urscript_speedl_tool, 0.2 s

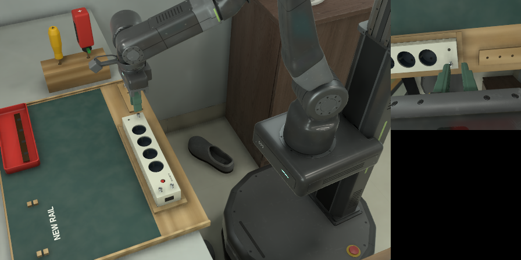R -153 816 910, 0 100 0, -38 0 92, 19. Camera 910, 0 71 71, 100 0 0

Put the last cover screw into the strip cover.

speedl(in_tool([-0.008, 0.197, 0.025, 0.00, 0.00, 0.00]), a=5)
rq_move(211)
